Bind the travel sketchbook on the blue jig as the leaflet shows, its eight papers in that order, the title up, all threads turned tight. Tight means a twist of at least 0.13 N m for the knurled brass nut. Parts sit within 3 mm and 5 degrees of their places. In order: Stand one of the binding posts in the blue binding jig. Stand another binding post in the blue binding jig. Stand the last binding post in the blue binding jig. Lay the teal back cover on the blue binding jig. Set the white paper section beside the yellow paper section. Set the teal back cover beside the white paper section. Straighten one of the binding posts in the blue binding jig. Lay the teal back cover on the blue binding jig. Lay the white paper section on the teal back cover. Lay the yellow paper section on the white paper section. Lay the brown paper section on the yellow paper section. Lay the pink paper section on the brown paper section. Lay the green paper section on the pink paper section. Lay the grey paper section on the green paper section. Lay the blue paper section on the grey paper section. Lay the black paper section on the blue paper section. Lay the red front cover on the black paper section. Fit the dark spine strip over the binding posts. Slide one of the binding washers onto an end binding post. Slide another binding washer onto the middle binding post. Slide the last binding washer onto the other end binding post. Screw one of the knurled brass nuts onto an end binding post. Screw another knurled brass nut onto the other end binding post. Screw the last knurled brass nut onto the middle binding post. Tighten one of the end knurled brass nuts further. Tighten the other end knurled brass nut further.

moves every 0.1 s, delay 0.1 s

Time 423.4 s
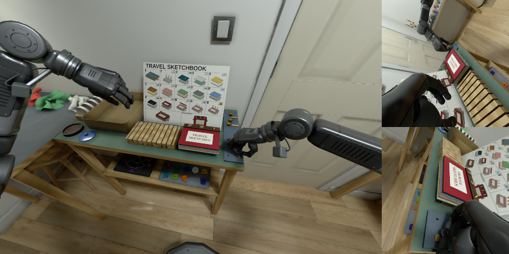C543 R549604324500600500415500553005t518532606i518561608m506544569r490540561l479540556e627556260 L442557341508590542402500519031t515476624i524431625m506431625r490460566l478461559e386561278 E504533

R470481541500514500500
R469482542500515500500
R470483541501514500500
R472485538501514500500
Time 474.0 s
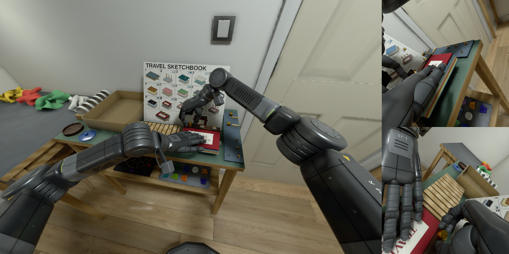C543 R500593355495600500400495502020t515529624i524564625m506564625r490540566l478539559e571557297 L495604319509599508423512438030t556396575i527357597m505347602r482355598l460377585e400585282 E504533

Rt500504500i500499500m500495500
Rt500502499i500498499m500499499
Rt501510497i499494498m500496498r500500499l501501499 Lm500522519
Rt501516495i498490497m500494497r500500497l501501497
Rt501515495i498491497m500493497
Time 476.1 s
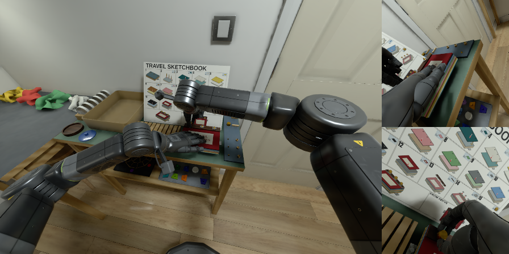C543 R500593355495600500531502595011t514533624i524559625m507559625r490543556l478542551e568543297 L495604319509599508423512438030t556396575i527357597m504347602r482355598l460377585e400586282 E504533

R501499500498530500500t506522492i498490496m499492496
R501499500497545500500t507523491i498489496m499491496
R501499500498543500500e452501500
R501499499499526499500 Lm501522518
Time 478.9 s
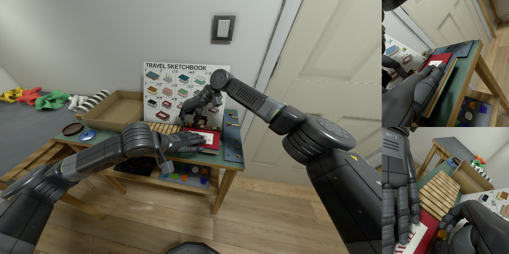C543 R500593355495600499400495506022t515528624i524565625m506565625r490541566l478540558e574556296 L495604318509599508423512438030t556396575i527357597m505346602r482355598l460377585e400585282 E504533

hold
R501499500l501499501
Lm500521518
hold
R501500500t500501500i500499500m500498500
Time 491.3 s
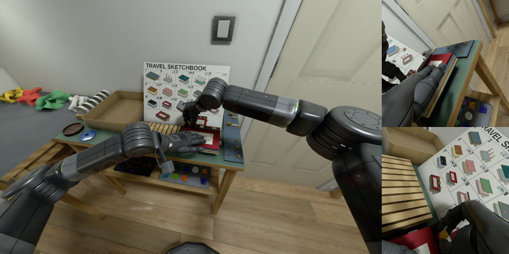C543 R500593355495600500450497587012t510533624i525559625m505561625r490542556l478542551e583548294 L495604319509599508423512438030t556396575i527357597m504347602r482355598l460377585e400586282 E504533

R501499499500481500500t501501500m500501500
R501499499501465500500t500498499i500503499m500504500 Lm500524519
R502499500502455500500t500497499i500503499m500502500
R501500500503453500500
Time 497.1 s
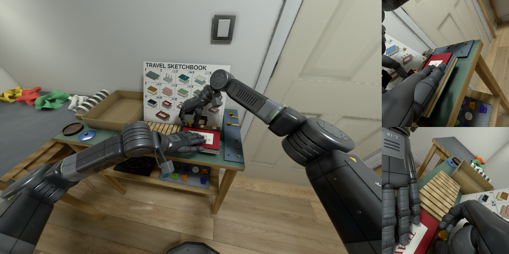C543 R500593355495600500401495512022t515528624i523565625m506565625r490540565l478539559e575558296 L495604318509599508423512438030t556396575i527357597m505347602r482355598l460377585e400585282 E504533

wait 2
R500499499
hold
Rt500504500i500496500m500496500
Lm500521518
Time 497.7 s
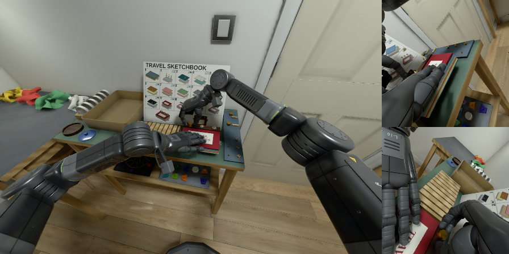C543 R500593355495600500401495512022t515528624i523565625m506565625r490540566l478539559e574558296 L495604318509599508423512438030t556396575i527357597m505347602r482355598l460377585e400585282 E504533

Rt500504500i500496500m500496500
Rt500504500i500496500m500496500
Ri500496500m500496500
Rt500503499i500499499m500499499l501500500
Rt501514495i499494497m500494497r500500498l501500498
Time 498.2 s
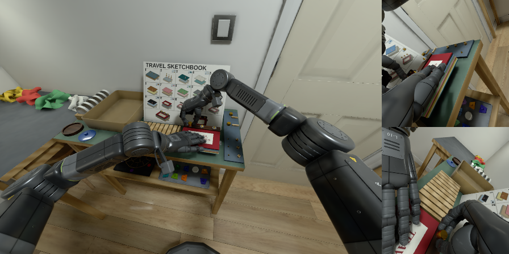C543 R500592355495600500401495512013t515532625i524561626m506560625r490540566l478539559e575558296 L495604318509599508423512438030t556396575i527357597m504347602r482355598l460377585e400585282 E504533

Rt503525490i498489496m500490495r500500497
R501500500500508500500t503527488i498487495m500487494l501500497 Lm500521519
R500499500499525500500i497486495r500500497e520493495
R500499499498540500500t503526489m499487494r500500497l501501497
R500499499498547500500
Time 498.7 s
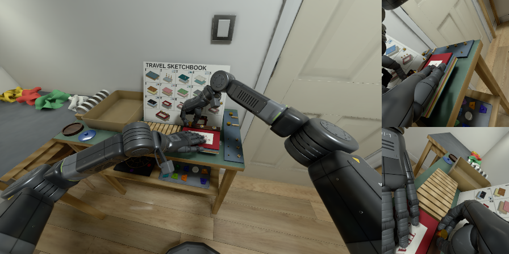C543 R500593355495600500403495523010t515535623i524560625m507560625r490540563l479539556e577557295 L495604318509599508423512438030t556396575i527357597m504346602r482355598l460377585e400585282 E504533

R501499499498547500500t506526489r500500497l500500498 Lm500520518
R501499500497548500500t509526489i498489496l500500498e504493499 Lm500520518
R501499500497551501500t512526489i498489496m500486493r500501497l500500498e492504503 Lm500520518
R501499501498546501500 Lm500519517
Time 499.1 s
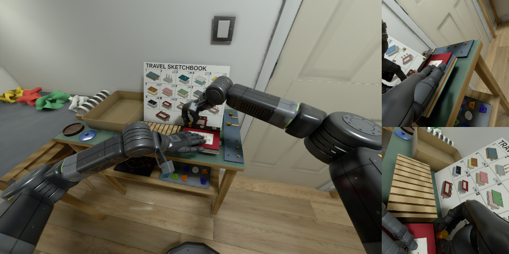C543 R500593355496600500433497574009t509536623i524558624m506560625r490540559l479540554e584552294 L495604319509599508423512438030t556396575i527357597m504346601r482355598l460377585e400586282 E504533

R501498500499530500500
R501499500500513500500t514526489r500501499l500501499 Lm500520517
hold
Lm499521518
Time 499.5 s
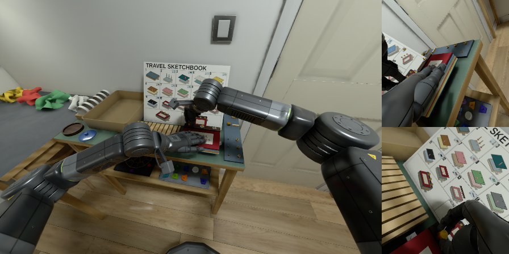C543 R500593355495600500470499595009t509535623i524558625m507560625r490541557l479540552e581553295 L495604318509599508423512438030t556396575i527357597m505346601r482355598l460377585e400586282 E504533

Rt512523491i497490496m498487494r500501499 Lm499522518
Rt504510497i499496499m499495498
Rt498500500i500501500m501500500r500499500
Rt499499500m501501500r500499501
R502499500500499500500t500501500m501500500 Lm500522518
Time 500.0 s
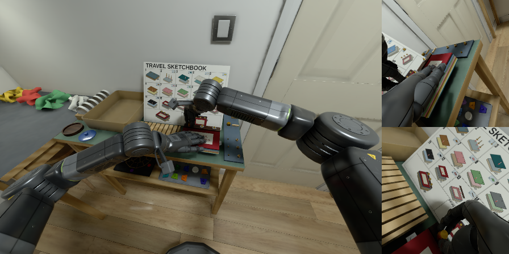C543 R500593355495600500470498595012t510533624i525559625m507561625r490541557l478541551e580553295 L495604318509599508422512438030t556396575i527357597m504347602r482355598l460377585e400586282 E504533

R501499500500485500500t500500499 Lm500522519
R501500499501467500500t500498500i500502500m500503500e512504496
R501500500502454500500t500496499i500503499m500505499
R501499500503451500500i500504499
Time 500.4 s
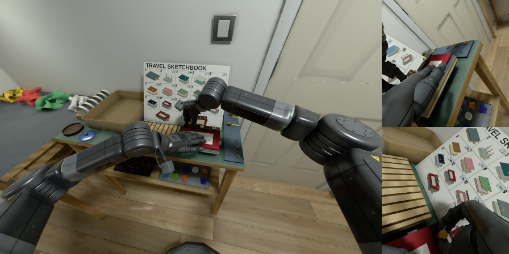C543 R500593355496600500447498584016t510532623i525562625m507563625r490541557l478541551e582553294 L495604318509599508422512438030t556396575i527357597m504347602r482355598l460377585e400586282 E504533

R500499500502451501500t500498500m500501500
R500499500502450501500t501499501i500501501r500500502l500499502
R500499500503450501500t503499501r500499504l501498503e472505508 Lm501521518
R500499499503462501500t504500501i499500501m499500500l500499505
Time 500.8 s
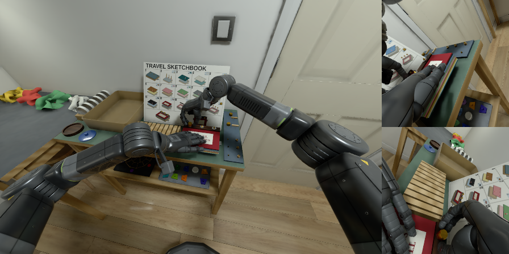C543 R500593355495600499407496536021t510529624i525565625m507565625r491541558l478540553e580558295 L495604319509599508423512438030t556396575i527357597m504347602r482355598l460377585e400586282 E504533

hold
Rt502500500r500500502l500500502
Rr500500502l500500502
hold
Rt501504500i500496500m500496500r499500504l501500503
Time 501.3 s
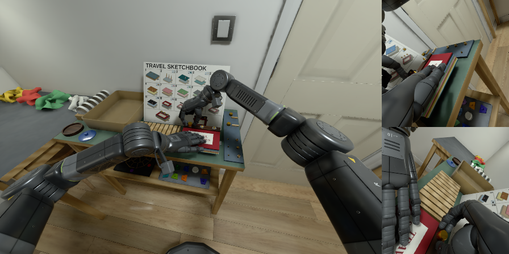C543 R500593355495600500401495512022t514529624i524565625m506565625r491540563l478539557e574558296 L495604318509599508423512438030t556396575i527357597m504347602r482355598l460377585e400586282 E504533

Ri500495500
Ri500495500m500496500
Rt500503500i500495500m500496500
Rt500499500i500499500m500496500 Lm500522519
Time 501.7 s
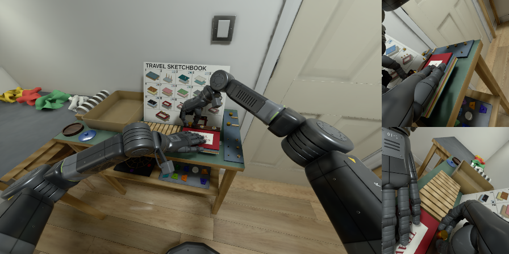C543 R500593355495600500401495512015t515532624i524561626m506562625r490540566l479539560e575558296 L495604318509599508423512438030t556396575i527357597m505347602r482355598l460377585e400586282 E504533

Rt500503499i500498499m500499499
Rt501514495i499493497m500495497r500500498l500500498
Rt503525491i498488496m499491495r500500497l500500497 Lm500522519
R501499500500506500500t503524491i498488496m499490496l501500497
R500499500499524499500m499490496r500500497l501500497
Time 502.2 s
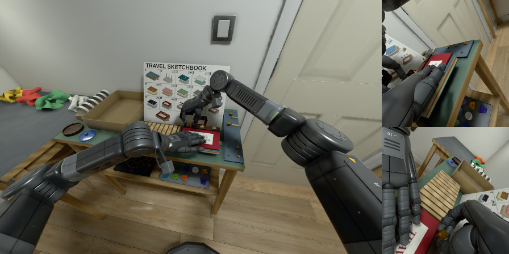C543 R500593355495600500401495512010t515534623i524559625m506560624r490540564l479539558e575558296 L495604318509599508423512438030t556396575i527357597m504347602r482355598l460377585e400586282 E504533

R500499500498540500500t503525490i497487495m500488495r500500497e527489494
R500499500498548500500t503522491i497489495m500490495l500500498
R500499500498548501500t504518494i497491497m500492497r500500497l500500498e515485496
R500499501498549500500t507520492i497491496m500490495l500501498e502500499
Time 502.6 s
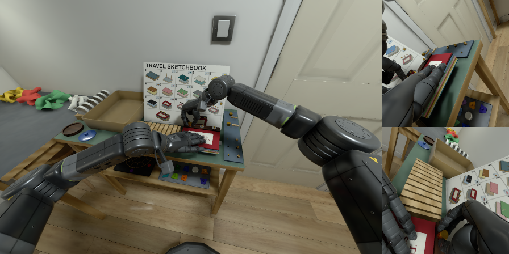C543 R500593355496600500418497557009t511535623i524557624m506560625r490540561l479539555e582555294 L495604319509599508423512438030t556396575i527357597m504347602r482355598l460377585e400586282 E504533

R501499501497553500500t510523491i497491496m500487494r500501497l501501498e491505503
R501499502498547500500t512526489i497489495m500486493l500501498
R502498502499529501500r500501498l500501498
Rt513526489
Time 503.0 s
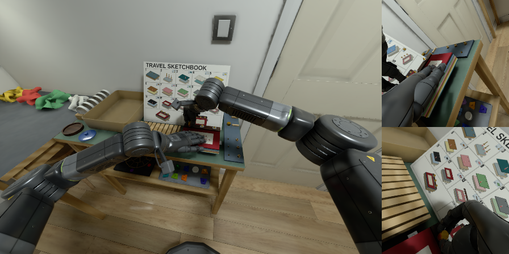C543 R500593355495600500465499594009t509535623i524556624m507561624r490540558l479541553e581554295 L495604318509599508423512438030t556396575i527357597m505346602r482355598l460377585e400585282 E504533

R502498501500503500500r500501499l500501499
Rt514527489l500501499
hold
R501499499500500500500t515527488r500502499
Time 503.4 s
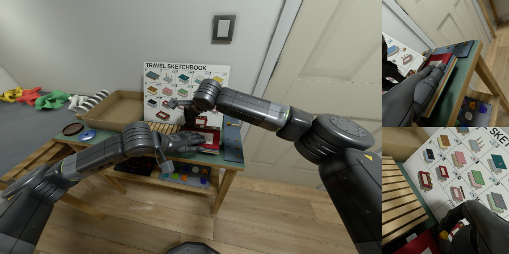C543 R500593355495600500470498595009t509534623i524556624m507561624r490541557l478542551e580554295 L495604318509599508423512438030t556396575i527357597m505347602r482355598l460377585e400585282 E504533

hold
Rt515528488
hold
R502499500t502523490m498485493
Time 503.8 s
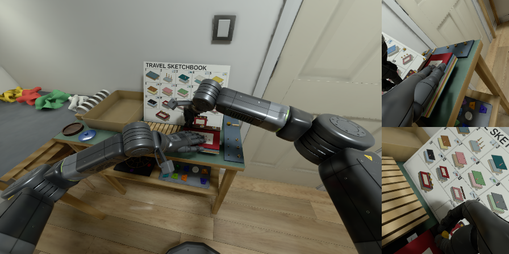C543 R499593355495600501470498595000t525542621i523555624m507560624r490543556l478542551e580554295 L495604318509599508423512438030t556396575i527357597m505346602r482355598l460377585e400585282 E504533

Rt492514494i498488496m499487495
Rt492510495i498489496 Lm498522519
Rt494509495
R504500498t493504496i499493497m499491495r499500501l500499501
R504499499t493490501i500502500m499499498r500499502 Lm498523519
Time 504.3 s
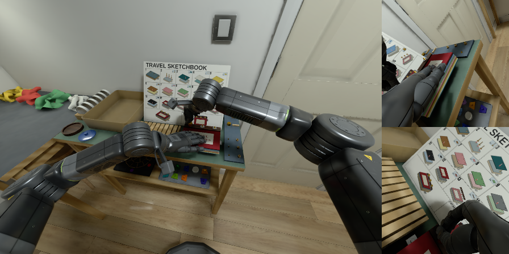C544 R499593355495600501470498595000t526550618i522555624m507558624r490543556l478542551e580554295 L495604318509599508422512438030t556396575i527357597m505346602r482355598l460377585e400585282 E504533

Rt491477504i501511502m500506500r500498505l501497506
R504499498499500500500t492482505i501508503m500503502r500498508l501498505
R505500498500487500500t490478506i501509502m500507502
R504503499500467500500t489485504i500504500r500499505l500500502e513504496
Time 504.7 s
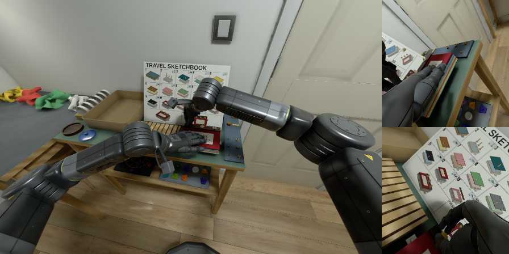C543 R500592355495600501469498595014t521534621i523565627m507562625r490541562l478539556e580554295 L495604318509599508422512438030t556396575i527357597m504347602r482355598l460377585e400585282 E504533

R502501500501453500500t492489503i500502499r500500502l500500502e512505496
R501499500502450500500t498499501i500500499m500501499
R501499500503450500500t501503500r500500501l501500502 Lm500522518
R501500500503449501500t502505500m500499500
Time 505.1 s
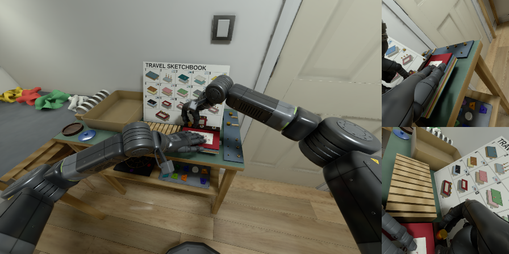C543 R500593355496600499423497564028t513523624i523567626m507566625r490541566l478539558e583556294 L495604318509599509422512438030t556396575i527357597m503347602r482355598l460377585e400585282 E504533

R500500500503450501500i500499500e472505507 Lm500521518
R500499499502463501500t501502500
Rt500502500i500499499
R500500499501495500500 Lm500521518
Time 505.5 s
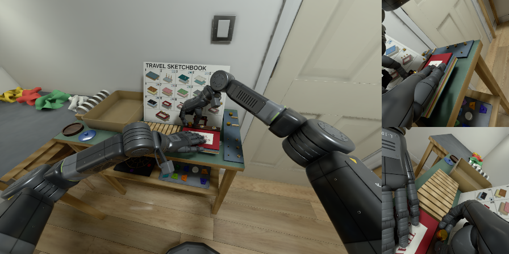C543 R500593355495600499401495513023t515528624i523566626m507565625r490540566l479539559e575558296 L495604318509599508422512438030t556396575i527357597m504347602r482355598l460377585e400585282 E504533

hold
hold
Rt500503500i500497500m500495500
Rt500504500i500496500
Rm500494499
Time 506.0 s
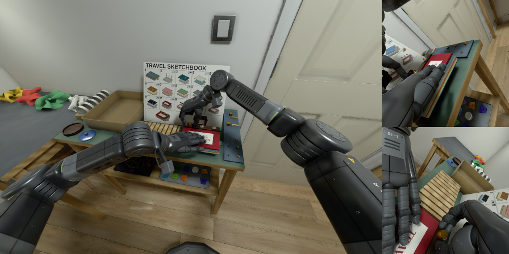C543 R500593355495600500401495511021t515529624i523565625m507564626r490540566l479539559e574558296 L495604318509599508422512438030t556396575i527357597m504347602r482355598l460377585e400585282 E504533

Rt500504500i500496500m500497499
Rt500504500i500496500m500500499
Rt500499500i500496500
R501500500t500508498i500497499m499495498r500500499 Lm500522518
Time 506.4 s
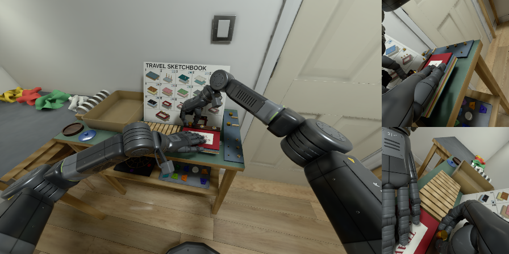C543 R500593355495600500401495511014t515532625i524561625m507561625r490540566l479539559e574558296 L495604318509599508422512438030t556396575i527357597m504347602r482355598l460377585e400585282 E504533

Rt501518493i499492497m499489496r500500497l500500498
Rt502524491i498490496m499488495
Rt502519493i498491497m500491497r500500497l501500497
R501499499500507500500t502519493i498490496m500490496r500500497
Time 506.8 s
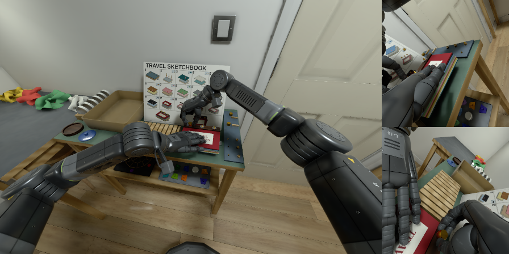C543 R500593355495600500401495511010t515534624i524560625m506559625r490540564l479539557e574558296 L495604318509599508422512438030t556396575i527357597m504347602r482355598l460377585e400585282 E504533

R501499500499524500500t502520493r500500497l501501497 Lm500521518
R501499499498540500500r500500497
R501499499498549500500t504521492m499489495r500500497l500500498e526484494
R501499500498549500500t505523491i497490496m499487494l500500498e516486496
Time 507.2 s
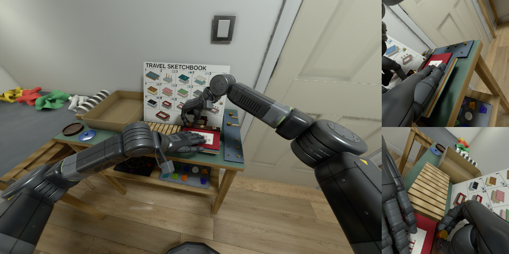C543 R500593355496600500410496544010t513534624i524558625m507560625r490540560l479540554e580558295 L495604318509599508422512438030t556396575i527357597m504347602r482355598l460377585e400585282 E504533

R500499500497551501500t508525490i497489496m499485493r500501497l500500498e502500500
R501499500497554501500t510526489i497488495l500501498
R501499500498546501500t512526489m498484492
R501498500499527500500r499501499l500501499
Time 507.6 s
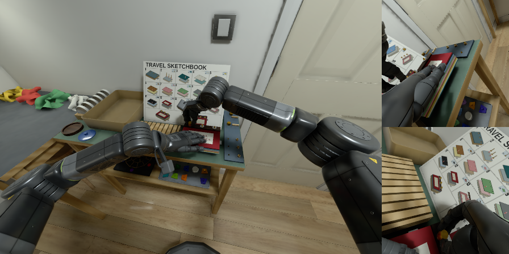C544 R500593355495600500456498590008t508536623i524558624m507560625r490541557l479540552e583556294 L495604318509599508422512438030t556396575i527357597m505347602r482355598l460377585e400585282 E504533

R501498501500510500500t514525489l500501499
hold
Rt515526489i497487495m501487494r500501499 Lm500522519
Rt515526489m501490495
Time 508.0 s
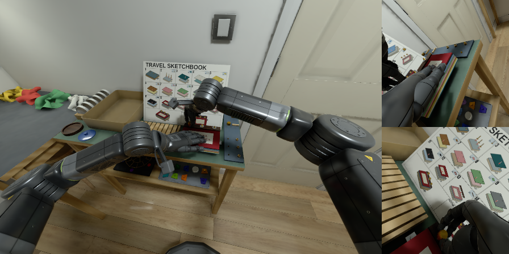C544 R500593355495600500470498595007t509536623i524559624m504556624r490542557l478541551e580554295 L495604318509599508423512438030t556396575i527357597m504347602r482355598l460377585e400585282 E504533

Rt513523491i497487495m501491496
Rt505511497i498494498m500497499
R499499499t498500500i500499500m499501501r500499500
Rt498499500i500501500m499502500
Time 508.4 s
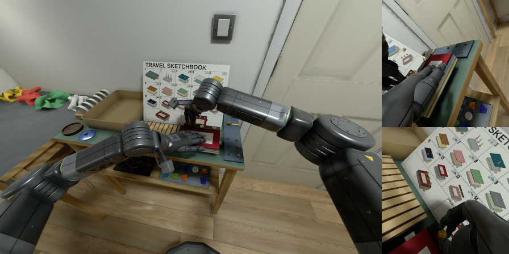C544 R501593355495600500470498595008t511535623i525559625m505555624r490542556l478541551e580554295 L495604318509599508423512438030t556396575i527357597m504347602r482355598l460377585e400585282 E504533

Rt500502499i499499499m500500499
R500499499500485500500t501501499i499499499m500500499
R500499499501465500500t501500499i500501499m500502500 Lm500521519
R501499499502452500500t501496500i500504500m499506501e511508496
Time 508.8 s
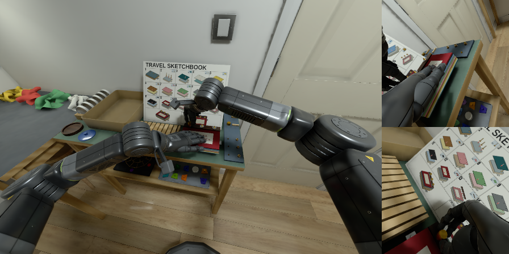C544 R500593355496600500460498592010t509534623i525561625m504556624r490541556l478541551e581555295 L495604318509599508423512438030t556396575i527357597m505347602r482355598l460377585e400585282 E504533

R501499499502450501500t500496500i500504500m499507501
R501498500503451501500m500505500
R501500501503449500500t501498500i499500500r500499502l500499501 Lm500522519
R501500500503451500500t503499501i499500500m502501500r500499506l500499503e471502508
